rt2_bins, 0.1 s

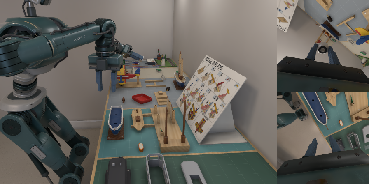R 372 -355 233, -3 1 -100, 95 -30 -3, 40. L 545 255 210, 90 -2 -44, -17 91 -39, 36. Base. Camera 430 -1140 500, 7 94 -34, 100 -8 -2

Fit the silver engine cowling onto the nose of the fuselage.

0 128 128 128 128 128 128 161 115 142 129 141 114 123 188 128 128 128
